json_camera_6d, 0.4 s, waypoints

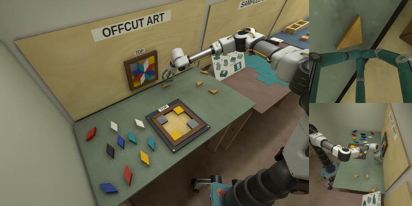R 97 -186 1186, -18 40 90, -53 -81 26, 0, tips 0 -5 199, 4 4 200, -6 3 200. Base. Camera 788, -5 -68 -73
{"arm": {"position": [0.097, -0.186, 1.186], "rotation": [-0.832, 0.428, -0.353, -0.527, -0.810, 0.258], "gripper": 0.000, "thumb": [0.000, -0.005, 0.199], "index": [0.004, 0.004, 0.200], "middle": [-0.006, 0.003, 0.200]}, "base": [0.000, 0.000, 0.000]}

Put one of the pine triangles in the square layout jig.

{"arm": {"position": [0.094, -0.176, 1.204], "rotation": [-0.831, 0.434, -0.347, -0.529, -0.808, 0.257], "gripper": 0.000, "thumb": [0.000, -0.001, 0.198], "index": [-0.002, 0.000, 0.197], "middle": [0.000, 0.000, 0.197]}, "base": [0.000, 0.000, 0.000]}
